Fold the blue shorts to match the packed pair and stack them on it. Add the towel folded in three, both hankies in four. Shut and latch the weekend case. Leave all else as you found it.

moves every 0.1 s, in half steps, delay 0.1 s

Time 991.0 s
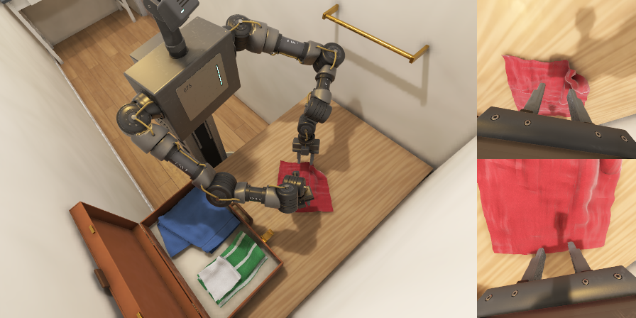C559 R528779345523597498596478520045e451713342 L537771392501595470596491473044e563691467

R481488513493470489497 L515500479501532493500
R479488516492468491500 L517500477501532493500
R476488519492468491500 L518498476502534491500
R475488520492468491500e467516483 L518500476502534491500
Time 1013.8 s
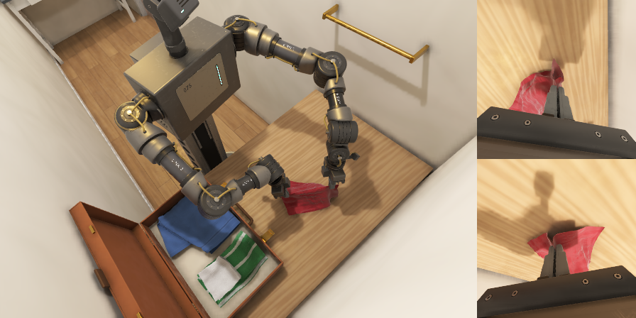C559 R513775356533593486508512599002e449693322 L558759357502596473510473404002e555672433

R506480468490490499500 L508480488492488501500
R506480468490488499500 L506482490492488501500
R506480468490488499500 L506482490492490501500
R506482468491490498500 L505484491492490501500
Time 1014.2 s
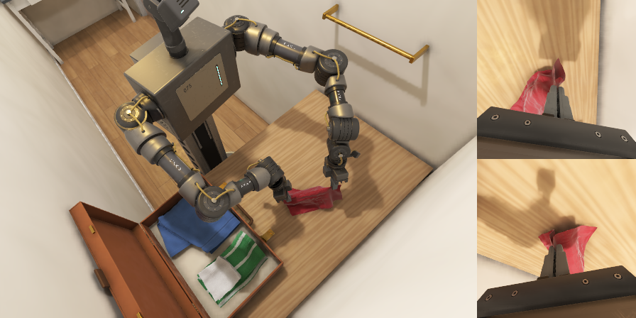C559 R514771349536592482499519598002e448689319 L559755354504595468519468407002e556672435

R505482470493490499500 L505486491493490499500
R504484474493492499500 L505490494494490500500
R503486481493494499500 L504494495496492499500
R502492486496496499500 L503496497497494500500
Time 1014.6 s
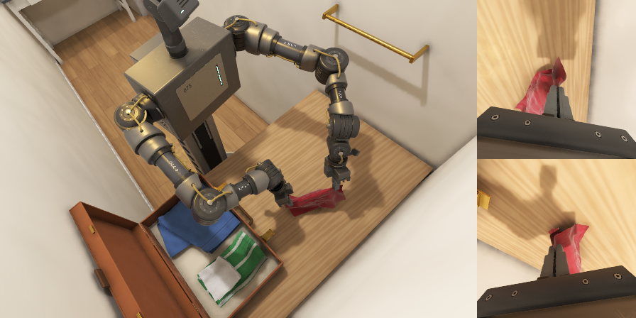C559 R515768343538590480493524597002e446685316 L560752352507593464525463410002e557672436

hold
R501498496
hold
R500498500499500502500
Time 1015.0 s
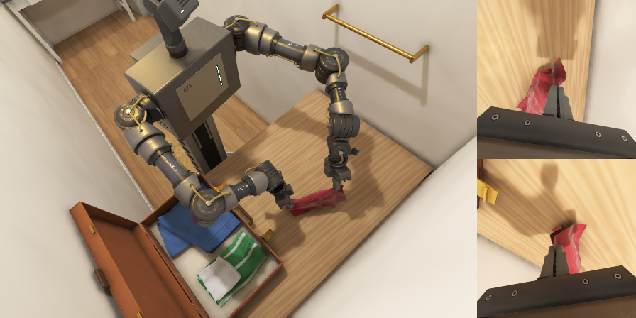C559 R516767341539590479491526596002e446684316 L560752352507593463528462412002e557672437

hold
hold
hold
hold
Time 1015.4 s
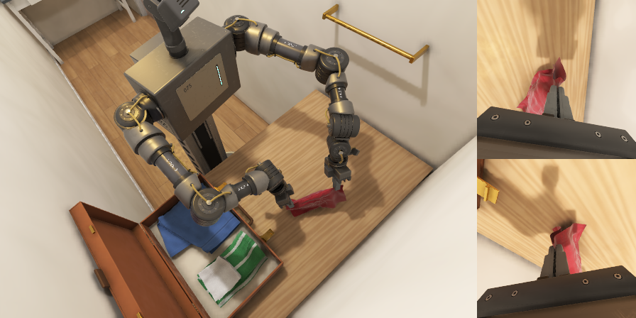C559 R516766341538590479491527596002e446684316 L560752352507593463528462412002e557672437

hold
R501498493497498500500 L503498497498498499500
R503494487496494499500 L504498495497496500500
R508488475493492499500 L506500492496494499500
R510484467492490501500 L509500489494492500500
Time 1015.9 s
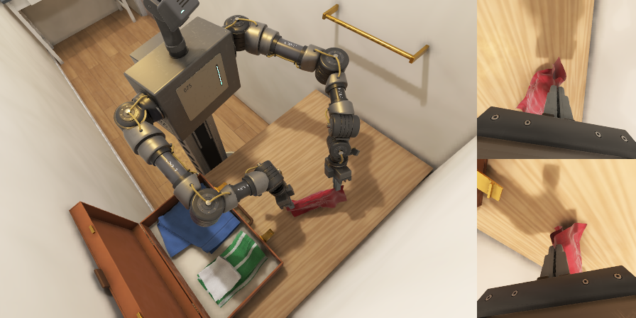C559 R516766340539589478489528595002e446684315 L561751351508592462529461412002e557672437

R514480459489486501500 L510500485493488499500
R516478456487484500500 L511498483491486498500
R519478453486484498500e496470489 L513500482491486498500
R520480452484486500500e498472490 L514498480490486499500
